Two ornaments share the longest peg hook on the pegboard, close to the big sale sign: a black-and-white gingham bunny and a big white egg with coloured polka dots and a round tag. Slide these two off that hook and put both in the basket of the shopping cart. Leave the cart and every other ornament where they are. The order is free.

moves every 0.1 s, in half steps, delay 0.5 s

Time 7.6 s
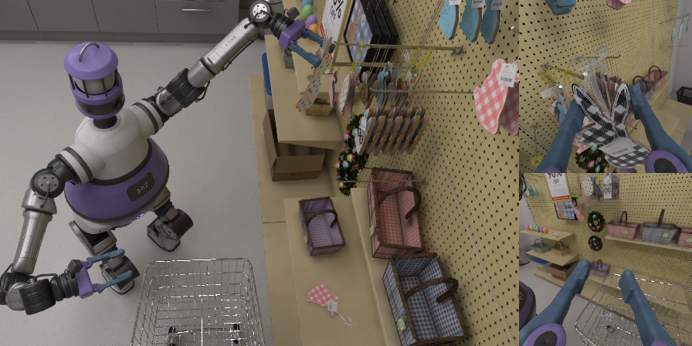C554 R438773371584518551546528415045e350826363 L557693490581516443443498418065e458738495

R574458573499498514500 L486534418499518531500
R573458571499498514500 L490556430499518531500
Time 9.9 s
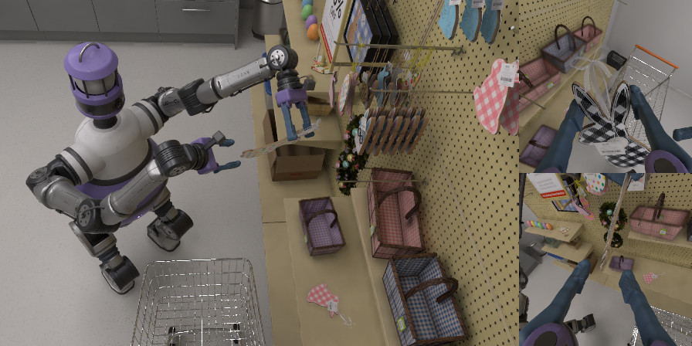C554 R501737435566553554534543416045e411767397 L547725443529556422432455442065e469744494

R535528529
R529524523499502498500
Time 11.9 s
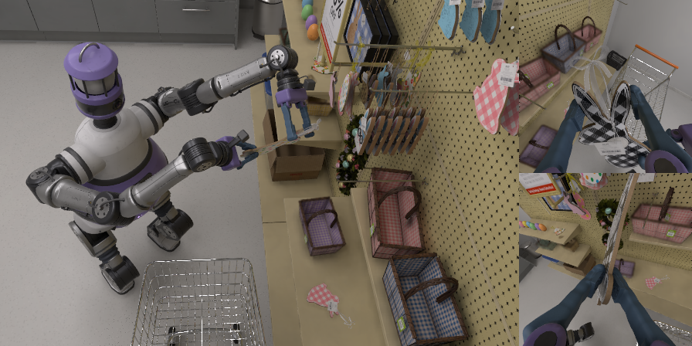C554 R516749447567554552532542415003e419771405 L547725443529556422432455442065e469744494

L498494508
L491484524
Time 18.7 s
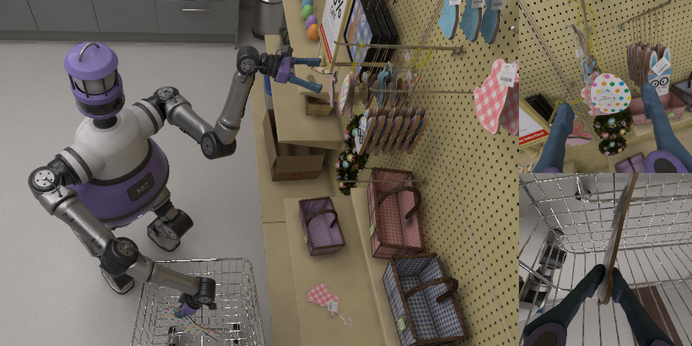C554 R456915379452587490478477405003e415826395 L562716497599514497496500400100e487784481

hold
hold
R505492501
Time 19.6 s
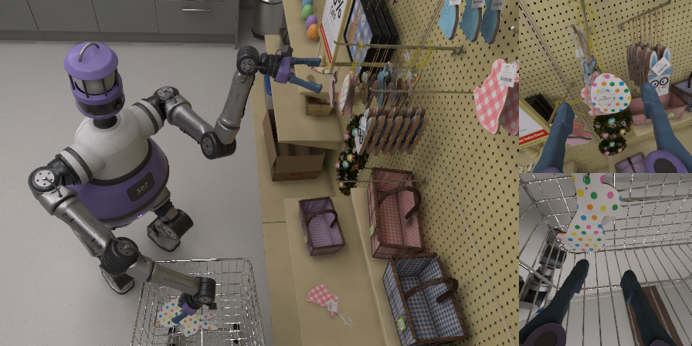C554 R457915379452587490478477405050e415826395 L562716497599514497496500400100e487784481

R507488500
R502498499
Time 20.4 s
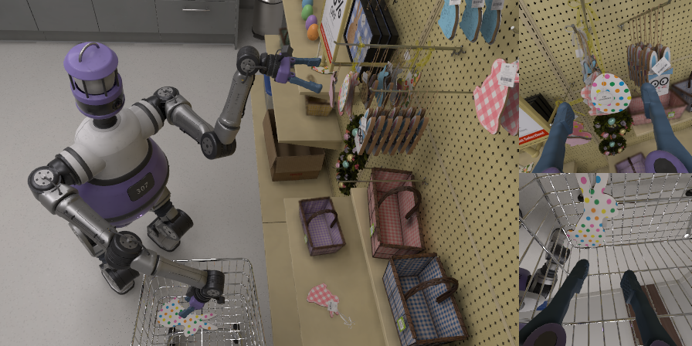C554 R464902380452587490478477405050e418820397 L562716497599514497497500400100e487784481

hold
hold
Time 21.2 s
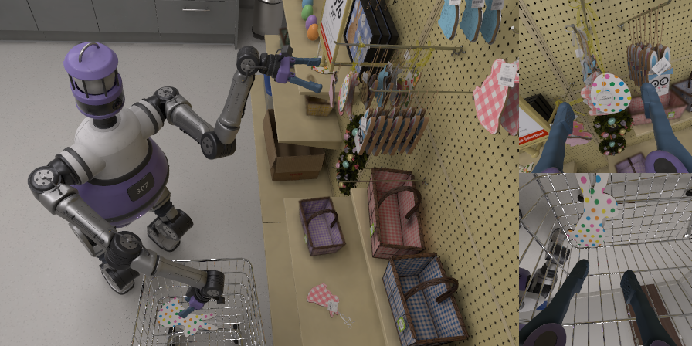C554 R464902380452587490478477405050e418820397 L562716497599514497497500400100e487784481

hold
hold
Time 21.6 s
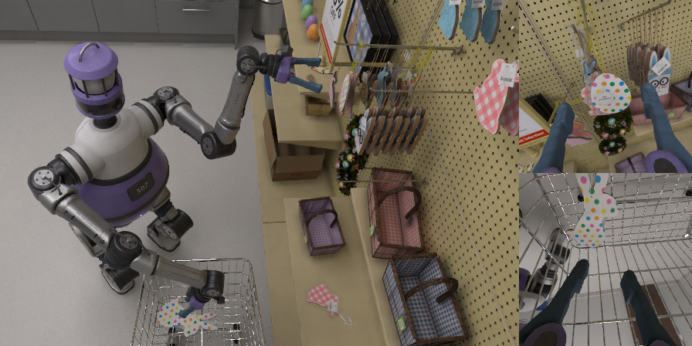C554 R464902380452587490478477405050e418820397 L562716497599514497497500400100e487784481

L513502499
L530504499
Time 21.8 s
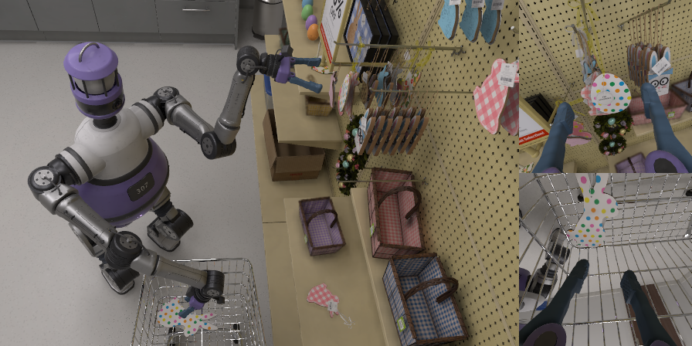C554 R464902380452587490478477405050e418820397 L562716497599514497497500400100e487784481

L546508499
L555510499
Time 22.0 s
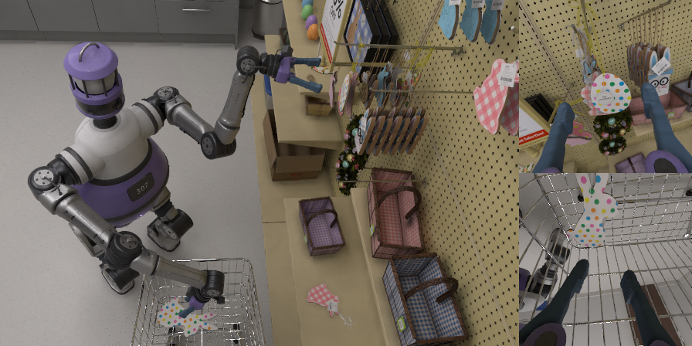C554 R464902380452587490478477405050e418820397 L562716497599514497497500400100e487784481

L559510499
L561510498
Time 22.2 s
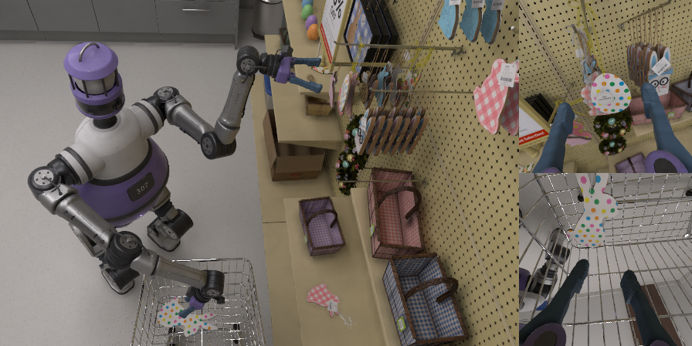C554 R464902380452587490478477405050e418820397 L562716497599514497497500400100e487784481

L557508500
L550508499
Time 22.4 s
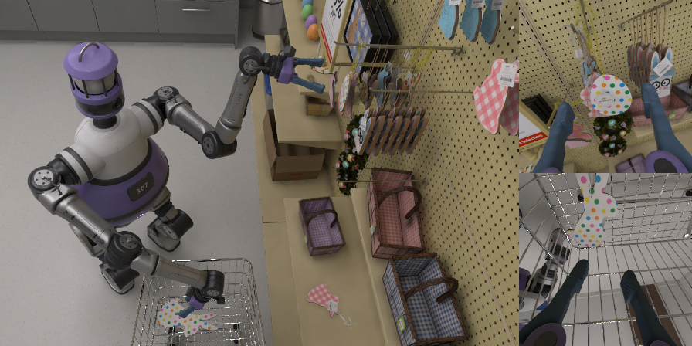C554 R464902380452587490478477405050e418820397 L565716497599514497497500400100e488784481

L536514498
L520522498
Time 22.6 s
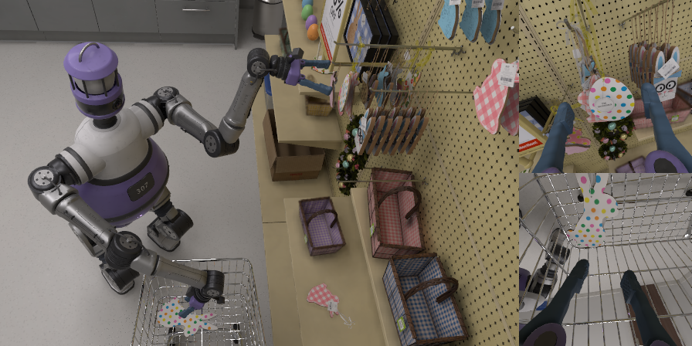C554 R464902380452587490478477405050e418820397 L573718496599514497497500400100e491784484

L509526500
L503522501
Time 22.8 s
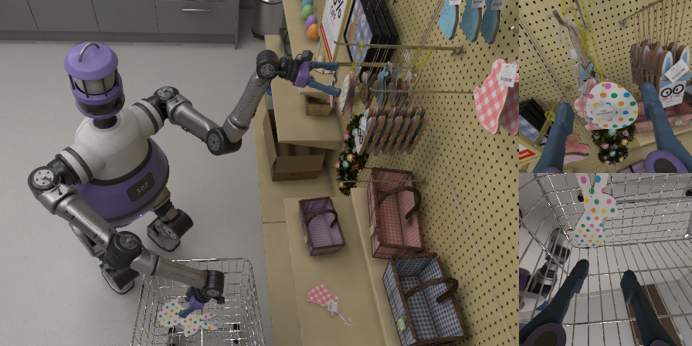C554 R464902380452587490478477405050e418820397 L580719496599514497497500400100e493783486

L500512500
hold
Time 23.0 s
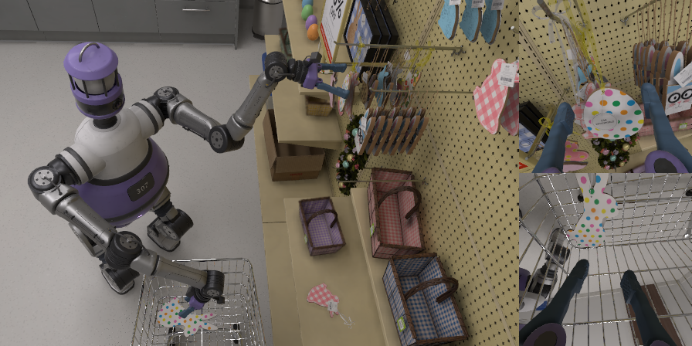C554 R464902380452587490478477405050e418820397 L584720496599514497497500400100e494783487

hold
L500500500500500500460
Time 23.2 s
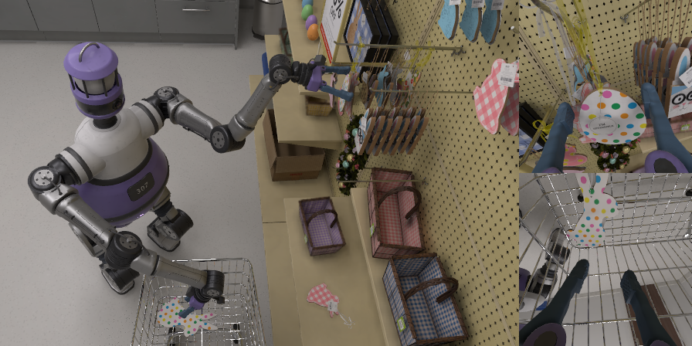C554 R464902380452587490478477405050e418820397 L586722496599514497496500400100e495785488

L500500500500500500460
L500500500500500500490
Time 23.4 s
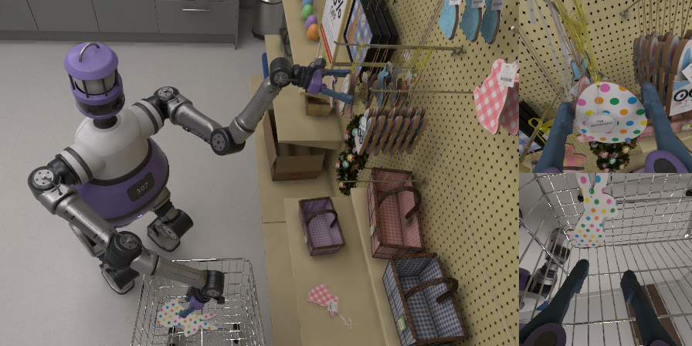C554 R464902380452587490478477405050e418820397 L587725496599514497497500400100e495787487

L500500500500500500490
L500500500500500500490
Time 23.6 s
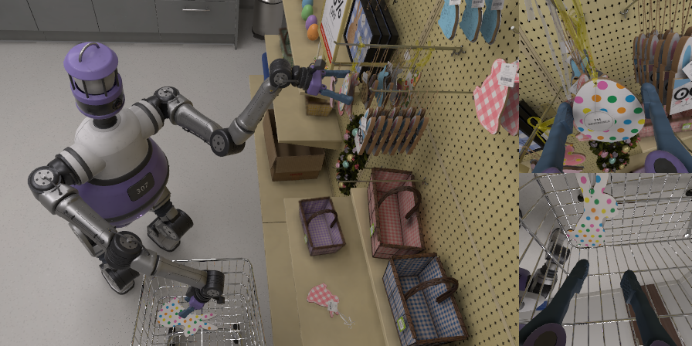C554 R464902380452587490478477405050e418820397 L587725496599514497496500400100e495787487

L501500502500500500490
hold
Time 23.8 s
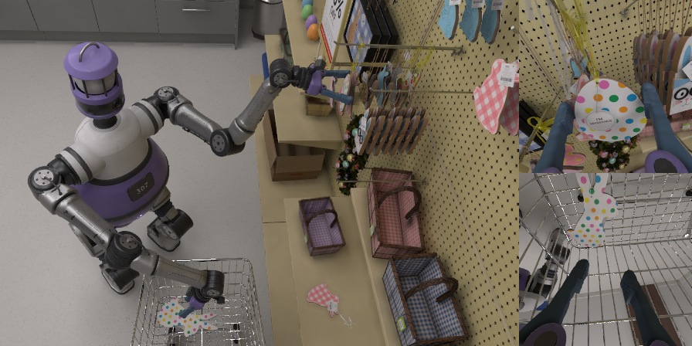C554 R464902380452587490478477405050e418820397 L587725496599514497496500400099e495787487

hold
hold
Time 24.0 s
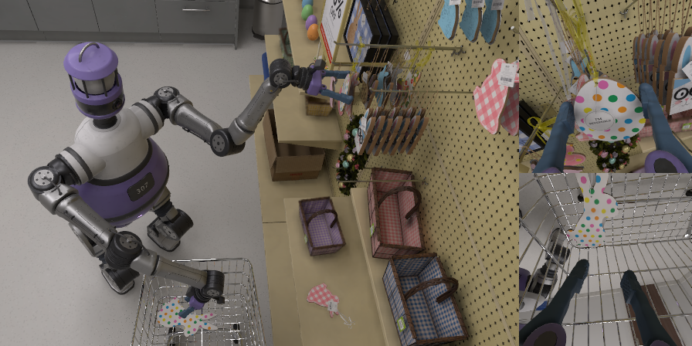C554 R464902380452587490478477405050e418820397 L587725496599514497496500400094e495787487

hold
hold
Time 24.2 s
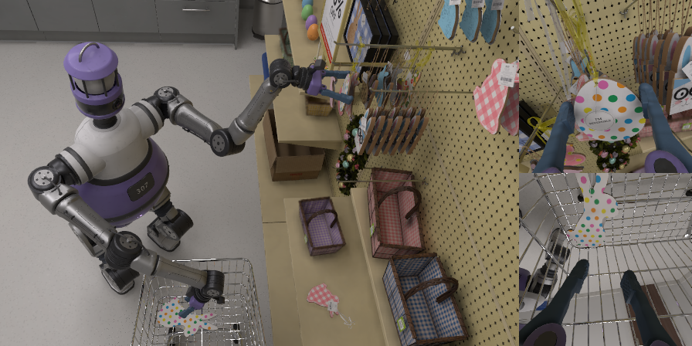C554 R464902380452587490478477405050e418820397 L587725496599514497496500400094e495787487

Le509504508
Le515510514
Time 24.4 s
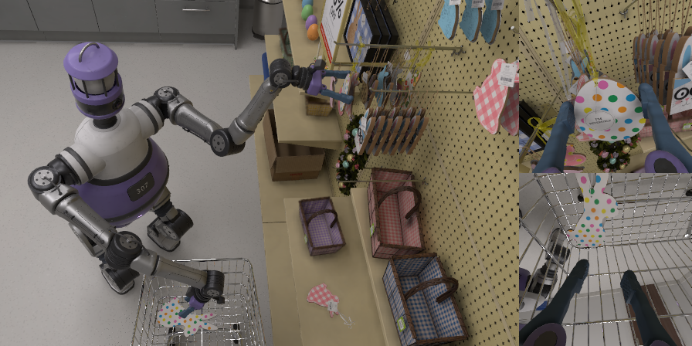C554 R464902380452587490478477405050e418820397 L587725496599514497496501400093e495787487

Le521512520
R500494500499500498495 L497498499
R502484499501496495500 L490488499
R501468497504492491500 L477478497
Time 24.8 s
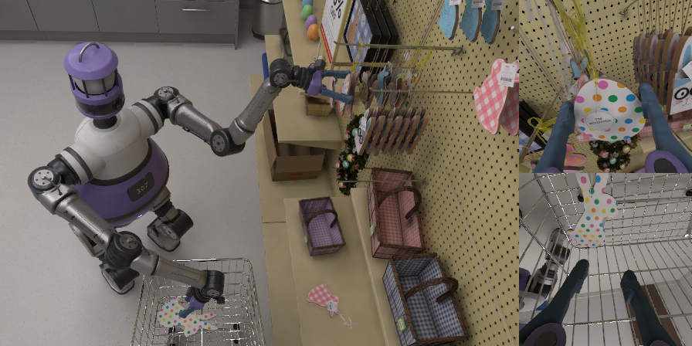C554 R464902380452587490478477405050e418820397 L587725496599514497496501400093e495787487

R501444495505488485500 L462476499
R503426494508482482500 L450482497
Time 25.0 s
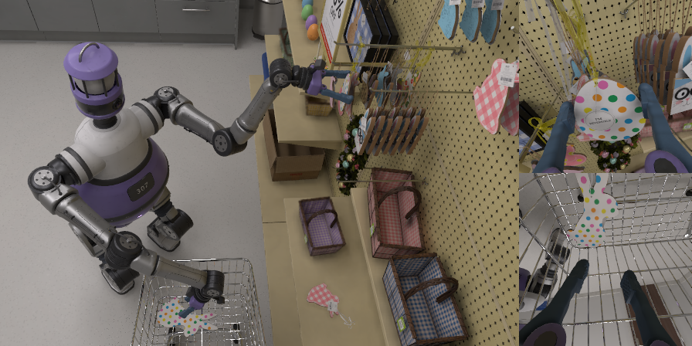C554 R464902380452587490478477405050e418820397 L587725496599514497497501400093e496788488

R503410494508478477500 L438488496
R502404492508478474500 L428494495
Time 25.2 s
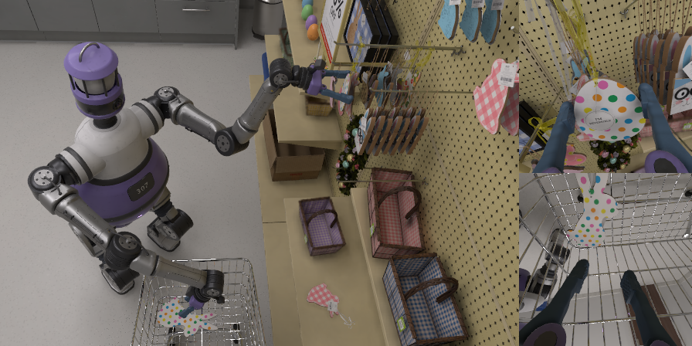C554 R464901380454588489479477405045e417818394 L586724496599514497497500400093e498789490

R503402494510478473500 L421498495
R504406495511476475500 L421504490499502503500e486516483
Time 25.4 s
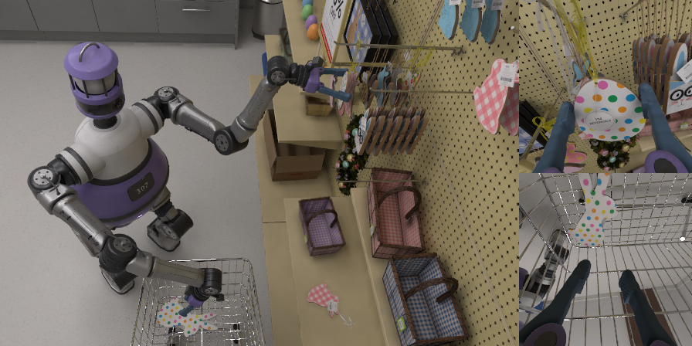C554 R464897380457590489481479404045e416816392 L584722496599514497496500400093e497788490

R503410498511476475500 L423512482497504502500
R505416501508476474500 L427524473494504501500
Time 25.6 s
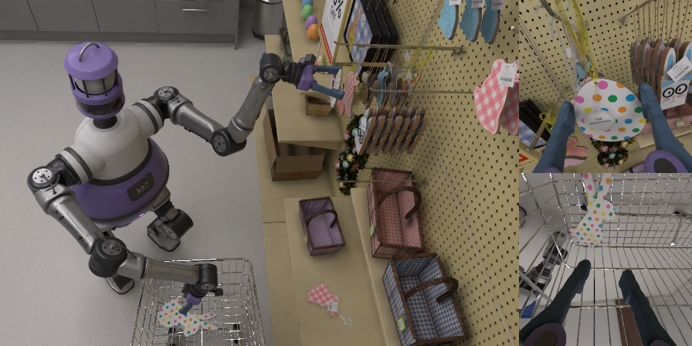C554 R464888379465593488487483402045e411808385 L577720495599513496496500400093e496787488

R505422504508476474500 L428538454489508501500e468542468
R505428509511478475500 L432550442485510502500e478556478
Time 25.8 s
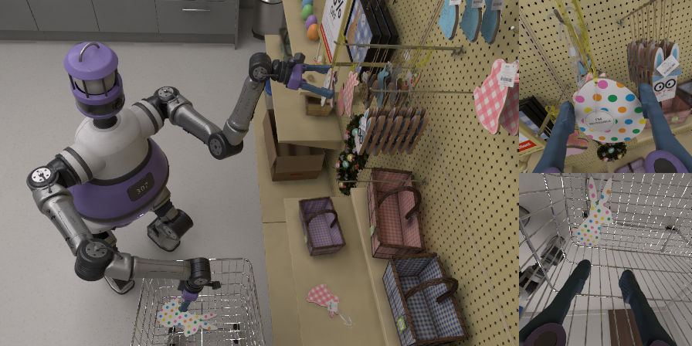C554 R465877378476596489494487401045e404799379 L569720495599513496496500400093e493788485

R507432512511478475500 L439558438483512503500
R505434513508476474500e450480485 L440560435483514503500e478564485
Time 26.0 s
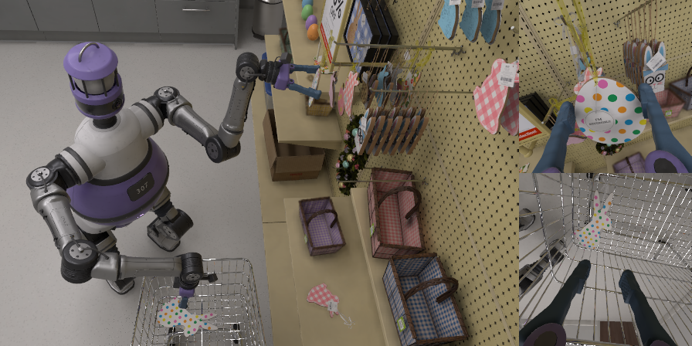C554 R465866378487599491503491400045e397792374 L560720494599514495495500400093e491790483

R503438517508476474500 L437558435483514503500e485566495
R505440518510476473500 L441560437485514502500e482566497
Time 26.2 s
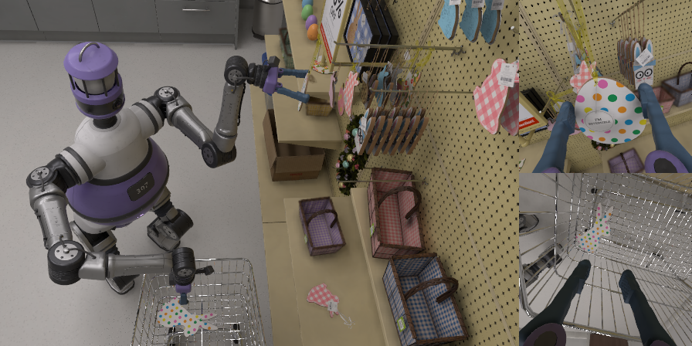C554 R466857378498600493511493401045e391788371 L551723490599513493493496400093e488793479

R506444519510476473500 L442560434485514502500e485566502
R505446520510478473500 L442560434483514503500e481566504
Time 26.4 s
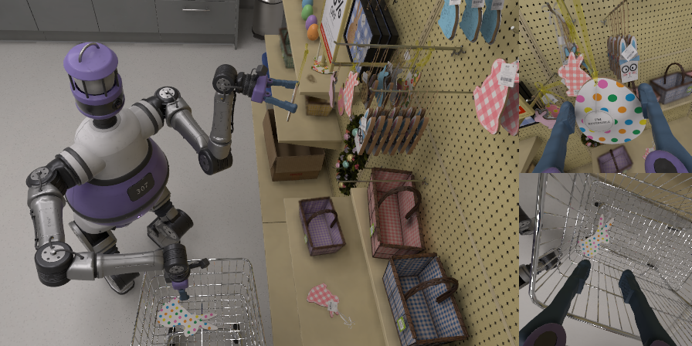C554 R466849379508600497519496402045e385785368 L544729483598513488489490401093e485799476

R504448523510478473500 L442562439483514503500e482568508
R504450523508476474500 L442564439482514501500e474570510
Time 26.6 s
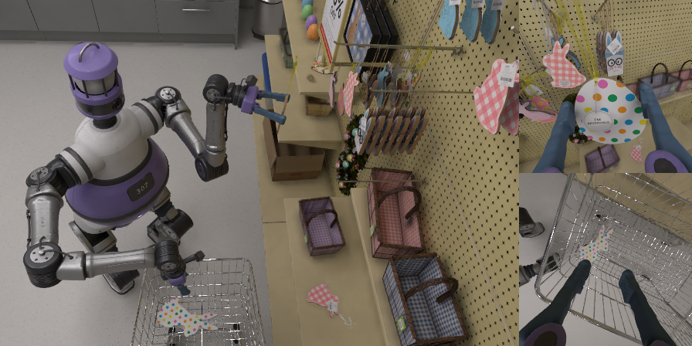C554 R467842381519598501528496404045e379783367 L537736476598512482484484403093e482806474

R503452526508476474500 L445564437480514502500e480570518
R504452528510476473500 L445566437480516502500e475572521
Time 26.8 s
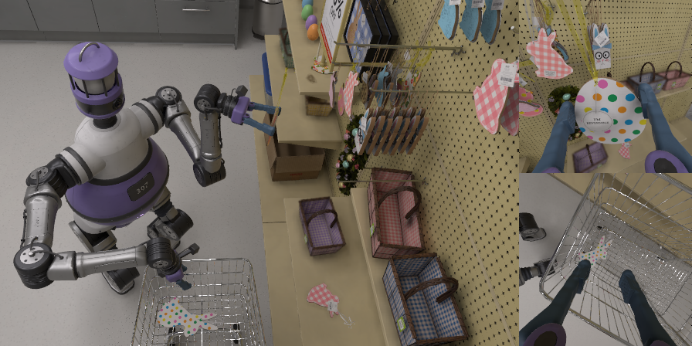C554 R467835383528596507537496407045e374782365 L530743469596511476479478405093e480814474

R504452528510476473500 L447570440482516501500e474574527
R503454526510476473500 L449570439480518502500e480572534
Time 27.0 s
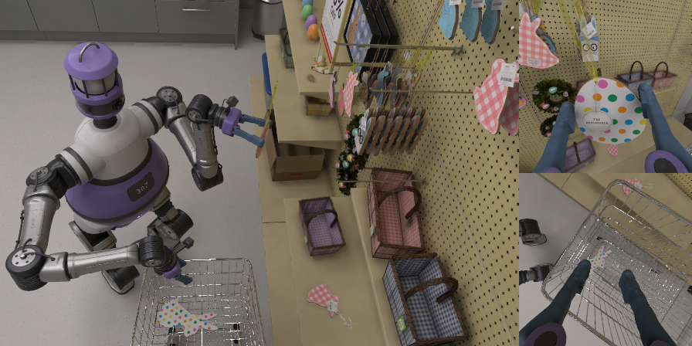C554 R468829385537592513544495410045e370783364 L524749462595510470474471408093e478822474

R503454526508476474500 L453572442480518502500e474574540
R503454526508476474500 L454574443479518503500e489570553
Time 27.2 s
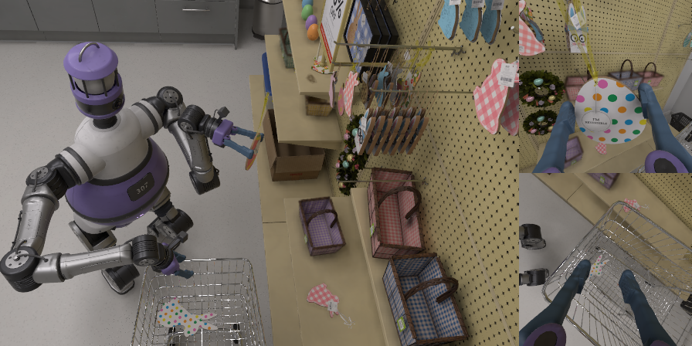C554 R468823388544587520552493415045e366784363 L517756455593508465469465412093e475830475

R504452528510476473500 L455576445478518501500e515558567
R503454526509478476500 L459578445478518501500e511556567
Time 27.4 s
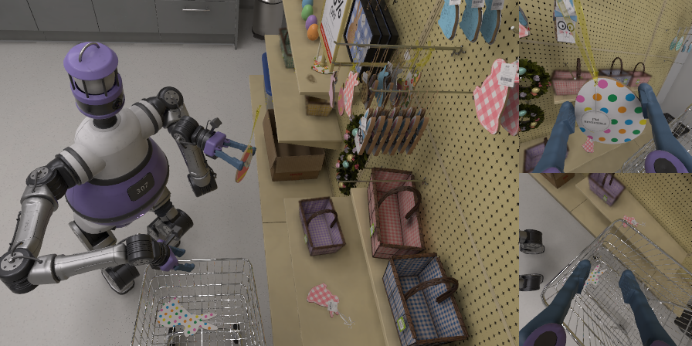C554 R469818391551582527559491419045e363785362 L511764448591506459464458417093e472838478

R503460521509480479500 L460576447478518501500e485556559
R501468518508484482500 L461570451480516502500e474550552
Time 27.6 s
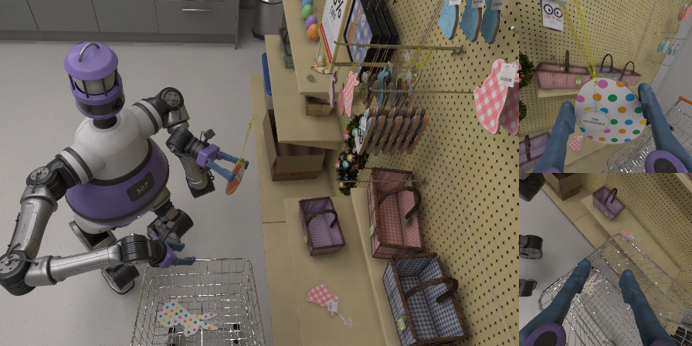C554 R469813394556575535565487425045e361787362 L505772441588503452459451423093e470846482

R500480512505490488500 L468556461485514502500e477538541
R500488507503494494500 L480540472489510501500
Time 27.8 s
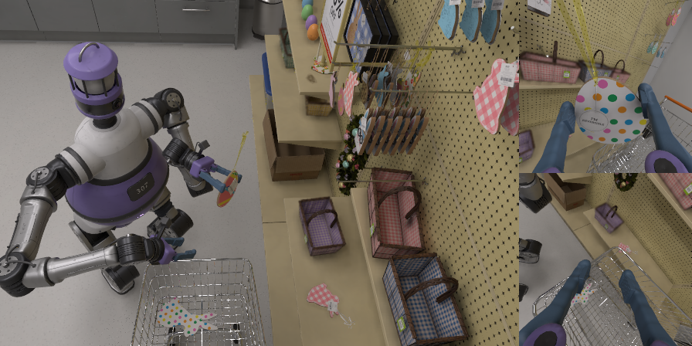C554 R469807397559568543570483431045e360789361 L500780435585499447455445430093e468854487

R500492504501496495500 L488524484493506500500
R502496503 L495512491497504499500
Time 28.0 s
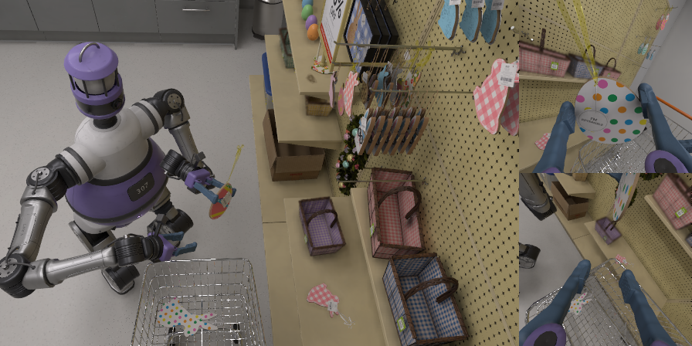C554 R470802400561561550574478436045e359791361 L496789429581494441451439438093e470860495

R501498502 L498504497
hold
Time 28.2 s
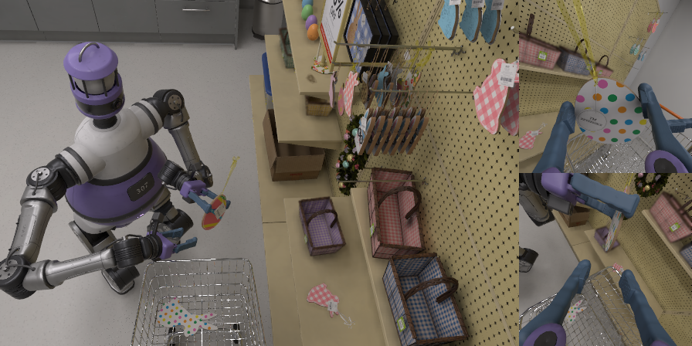C554 R470799402562556555576475439045e360792361 L491796424577490437448434445093e466866501

hold
R507508512
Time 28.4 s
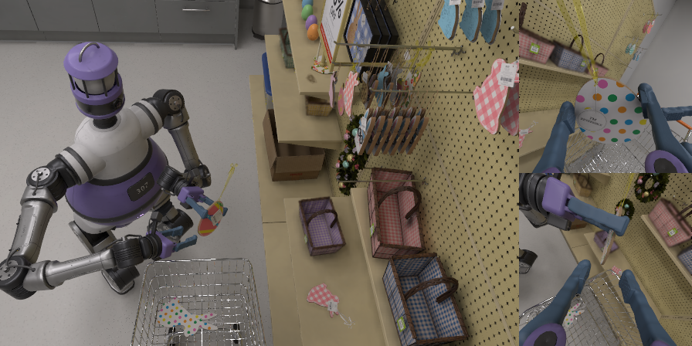C554 R470798402562554556576474441045e360793361 L489800421575488435446432450093e464869504

R514518524
R526528533
